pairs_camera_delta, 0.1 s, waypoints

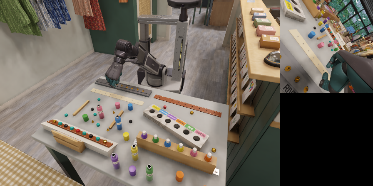R -143 -40 922, -17 72 67, -31 61 -73, 2, tips 17 32 104, 18 64 105, 7 35 83, -8 29 71, -18 31 64. Base. Camera 581, -5 -78 -62

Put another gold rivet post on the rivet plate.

position x=+4 y=+57 z=-81 rotation rx=-0.9 ry=-10.1 rz=-8.7 grip=+1 thumb thumb_x=+0 thumb_y=+0 thumb_z=+0 index index_x=+0 index_y=+0 index_z=+0 middle middle_x=+0 middle_y=+1 middle_z=+4 ring ring_x=-1 ring_y=+2 ring_z=+6 little little_x=+0 little_y=+1 little_z=+6 | base forward=+0 left=+0 turn_left=+0.0
